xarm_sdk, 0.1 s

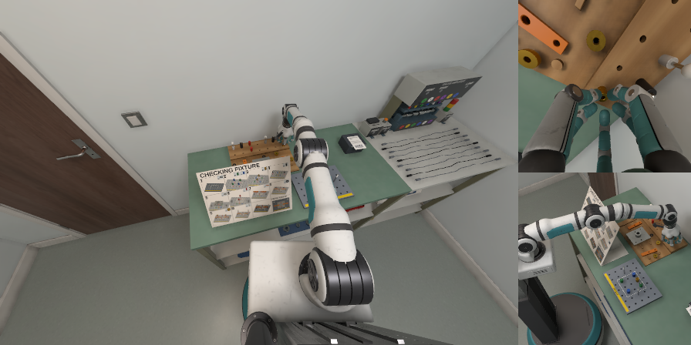R 848 27 69, 16 0 -99, 99 -7 16, 25, tips 0 -21 147, 20 -7 146, 12 17 146, -12 17 146, -19 -6 146. Base. Camera 18 187 861, 59 0 -81, 0 -100 0
arm.set_servo_cartesian([848.1, 27.4, 69.1, 171.0, -0.8, 86.2])
arm.set_gripper_position(136)
arm.move_thumb(0.0, -20.7, 146.5)
arm.move_index(19.6, -6.7, 146.2)
arm.move_middle(12.1, 16.8, 146.4)
arm.move_ring(-12.0, 16.6, 146.5)
arm.move_little(-19.3, -6.3, 146.2)
base.move(0.0, 0.0, 0.0)

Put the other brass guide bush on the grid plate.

arm.set_servo_cartesian([847.7, 26.3, 58.5, 171.0, -0.8, 86.2])
arm.set_gripper_position(164)
arm.move_thumb(0.0, -23.7, 146.5)
arm.move_index(22.6, -7.7, 146.2)
arm.move_middle(14.1, 18.8, 146.4)
arm.move_ring(-14.0, 18.6, 146.5)
arm.move_little(-22.3, -7.3, 146.2)
